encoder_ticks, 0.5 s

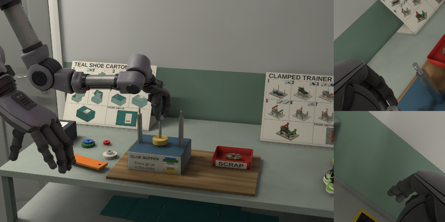R joints 8 35 122 30 -88 18, 487 -386 390, 0 0 -100, 100 0 0, 96, tips 15 -12 123, 26 105 124, 5 106 125, -16 106 122, -40 102 103. L joints 14 5 80 -29 -80 71, 510 406 203, 0 0 -100, -35 -94 0, 18, tips 15 -29 124, 22 -61 125, 5 -62 125, -12 -43 56, -28 -40 51. Torso joints 736. Base. Camera 918 -1102 763, -23 91 -33, 97 25 0
2134,2450,3439,2392,1049,2252,96,15,-12,123,26,105,124,5,106,125,-16,106,122,-40,102,103,2208,2108,2953,1713,1135,2851,18,15,-29,124,22,-61,125,5,-62,125,-12,-43,56,-28,-40,51,736,0,0,2048

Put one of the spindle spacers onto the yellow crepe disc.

2134,2450,3439,2392,1049,2253,96,15,-12,123,26,105,124,5,106,125,-16,106,122,-40,102,103,2207,2107,2931,1710,1154,2862,2,16,-40,121,22,-56,124,5,-57,123,-12,-42,56,-28,-41,51,736,0,0,2048
